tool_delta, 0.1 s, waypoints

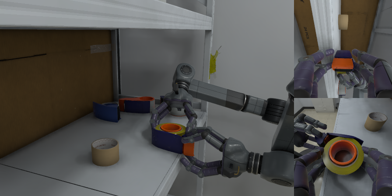R 87 350 829, -25 66 -71, -95 0 32, 101, tips 22 -60 176, 22 60 176, -22 56 176, -22 -56 176. L 131 359 719, -88 0 48, 0 -100 0, 50, tips 22 34 176, 22 -35 176, -22 -36 176, -22 38 176. Camera 1359, 0 26 97, 100 0 0

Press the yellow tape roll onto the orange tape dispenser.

R496500505500502500486t500552487i501426474m501429473r501571473 L500498501501500501501t500500500i500500500m500543483r500457485
